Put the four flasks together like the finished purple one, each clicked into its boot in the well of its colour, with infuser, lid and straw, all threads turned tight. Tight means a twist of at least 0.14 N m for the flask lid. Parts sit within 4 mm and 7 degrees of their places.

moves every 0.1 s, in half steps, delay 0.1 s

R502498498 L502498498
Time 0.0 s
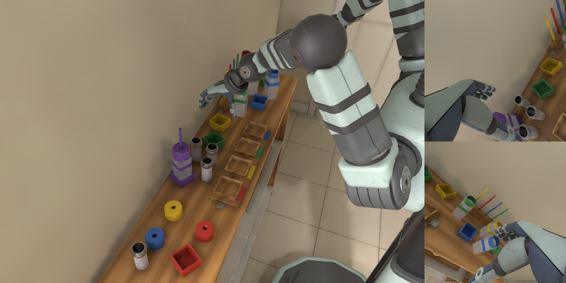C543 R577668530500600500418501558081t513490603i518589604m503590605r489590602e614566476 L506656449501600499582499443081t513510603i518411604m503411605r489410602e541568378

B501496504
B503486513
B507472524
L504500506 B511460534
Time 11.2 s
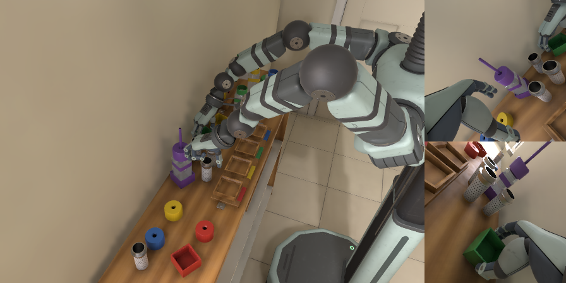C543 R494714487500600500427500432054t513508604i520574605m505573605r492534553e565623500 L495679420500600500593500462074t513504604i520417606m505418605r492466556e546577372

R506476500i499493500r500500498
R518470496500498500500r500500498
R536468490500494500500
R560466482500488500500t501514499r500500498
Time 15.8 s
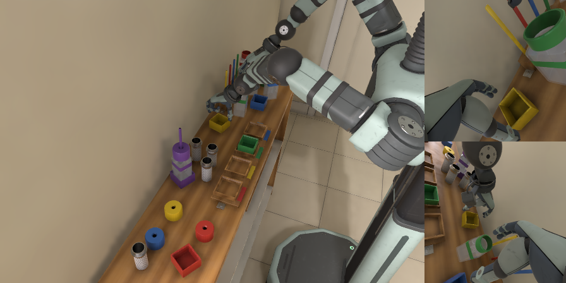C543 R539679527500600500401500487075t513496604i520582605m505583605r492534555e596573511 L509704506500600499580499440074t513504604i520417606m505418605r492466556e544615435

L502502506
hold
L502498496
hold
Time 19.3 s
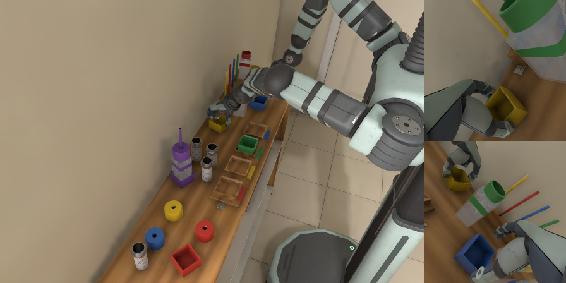C543 R550705540500600501407500536075t513496604i520582605m505583605r492534555e585589520 L509714506500600500580500440053t513492604i520426606m505426605r492466553e543624436

L500496498r500500498
L502486496
L502474494r500500498
L504466478500498500500
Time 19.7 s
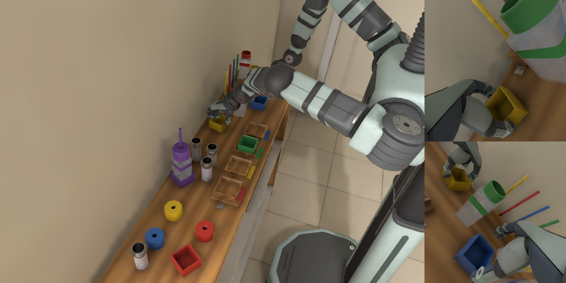C543 R550705540500600501406500535075t513496604i520582605m505583605r492534555e585589520 L509712506500600500580500440053t513492604i520426606m505426605r492466551e543622435

L510464458500496500500
L514454428500492500500r500499498
L522450406500490498500
L527450390500488498500
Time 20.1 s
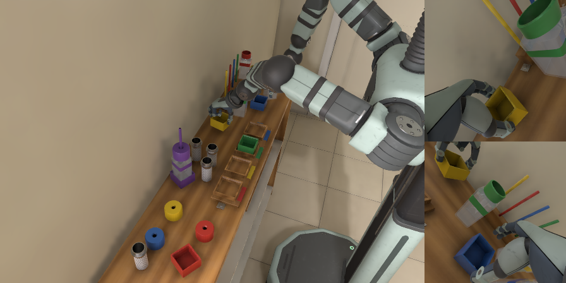C543 R550705540500600501406500535075t513496604i520582605m505583605r492534555e585589520 L511704495500600500582500443053t513492604i520426606m505426605r492466548e538609425

L531456388500484500500
L535468386500480500500r500499499e484458432
L537486386500480498500e486472440
L533512388500482498500e486488452
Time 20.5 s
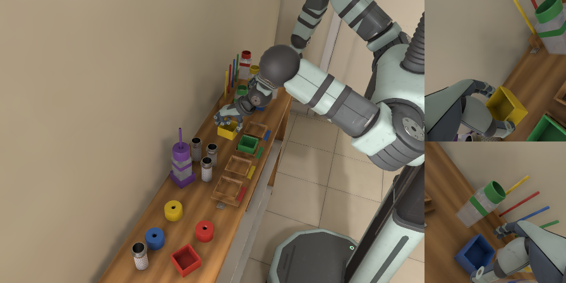C543 R550705540500600501406500535075t513496604i520582605m505583605r492534555e585589520 L518695471500600500589501454053t513492604i520426605m505426605r492465547e535598410

L527532392500484500500e484506462
L520538418500490500500
L512534442
L506520470498498500500
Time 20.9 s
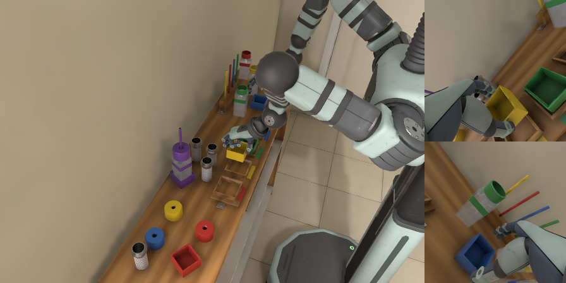C543 R550705540500600501406500535075t513496604i520582605m505583605r492534555e585589520 L523702451500600501593501462053t513492604i520426606m505426605r492464547e532600404

hold
hold
hold
hold
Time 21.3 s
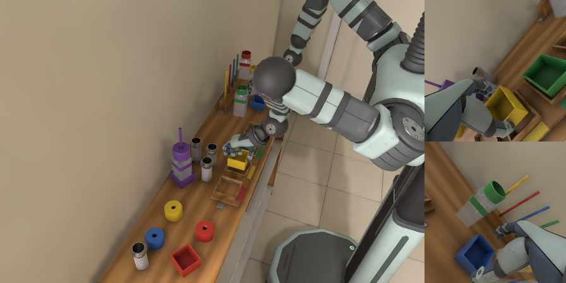C543 R550705540500600501406500535075t513496604i520582605m505583605r492534555e585589520 L523703449500600500593500463053t513492604i520426605m505426605r492464547e531601404

hold
hold
L504500500
hold
hold
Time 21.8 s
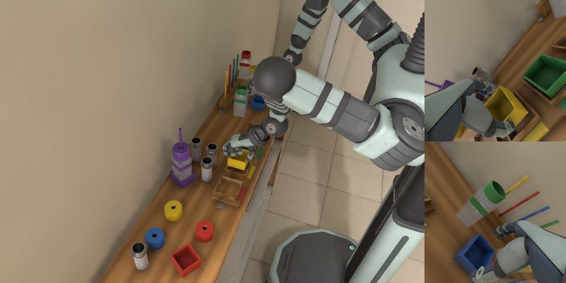C543 R550705540500600501406500535075t513496604i520582605m505583605r492534555e585589520 L524704449500600500593500463053t513492604i520426606m505426605r492464547e531601404

hold
R500510498498502500500t500502500i500498500m500498500 L502504496498502500500
R500524498t500503500m500499500 L504512496
R502532500498502502500t500508501i500496501m500496500r500500499 L502522498498502498500
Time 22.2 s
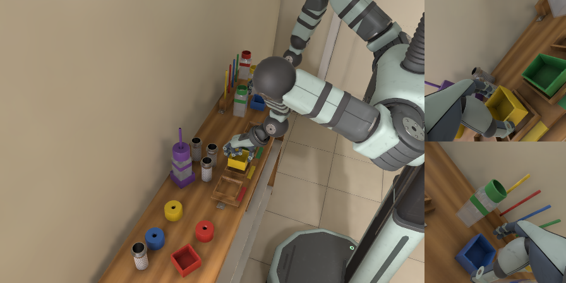C543 R550708540500600500407500536071t513498605i520581605m505582605r492534555e584591521 L524705449500600499593500462053t513492604i520426605m505426605r492464547e531602405

R502534500t500501500i500499500m500499500r500499500 L502526498
R500528500m500499500r500500501 L502524498
R500518498r500500501 L502518498
L502510498
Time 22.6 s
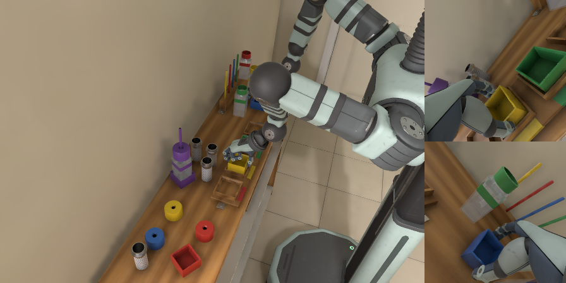C543 R549714540500600499407500537068t513499605i520580605m505580605r492534556e582597523 L524710449501600498592499462053t513492604i520426605m505426605r492464547e530606406

R502500496
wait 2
Rt500501500i500498500m500498500 Lt500490499i499504500m500506499
Rt500505500i500495500m500495500 L502496498t500497500i500502500m500502500
Lt500501500i500499500m500499500
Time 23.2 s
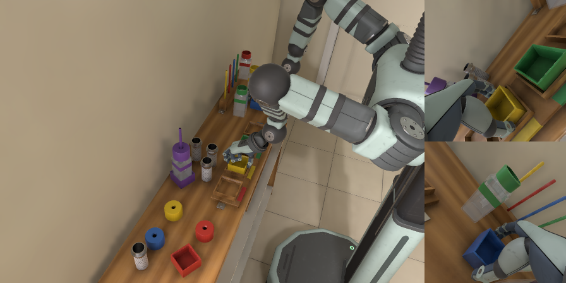C543 R549714540499600499407500537067t513499605i520579605m505579605r492534556e582598523 L524711449501600499592499462054t513493604i520426605m505426605r492464547e530606406

Rt500505500i500495500m500495500 L502494498
Rt500505500i500495500m500495500 L502480498i500499500m500499500
Ri500495500m500495500 L500466496t500501500i500499500m500499500
Rt500499500i501500500m500495500 L496468478t500503500i500497500m500497500
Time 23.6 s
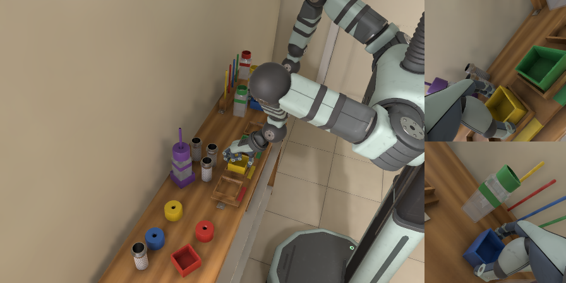C543 R549714540500600499407500537056t513505605i520573605m505573605r492534556e582597523 L524708449501600499592499462057t513494604i520425605m505425605r492464547e531603405

Rt500504500i500499500m500499500r500500499 L490476454500502500500t500509500i500493500m500494500r500501502
R502498498t500511500i500496500m500497499r500500498 L478484420500504500500t500509500i500492500m500493500r500501504e487492392
Rt500516499i499494500m500496499r500500497 L467488392500506500500i500495500r500500505e491500342
Rt500514499m500494499 L461490376500510500500i500499500m500498500r500501505e511510310
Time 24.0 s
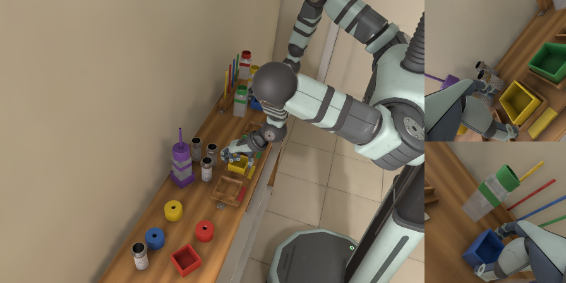C543 R550714541499600499407500537055t513505605i520572605m505572605r492534554e582597523 L520703436500600498591499460073t513503604i520417605m506418605r492465550e529600382

Rt501514499i499492500m500493499r500500498 L459492376500512500500i500501500r500501504e537524302
Rm500492499r500500498 L457494378500514500500r500501503e563540304
R502496500r500500498 L455496380500516500500r500500502
R502488502 L449498380500520500500
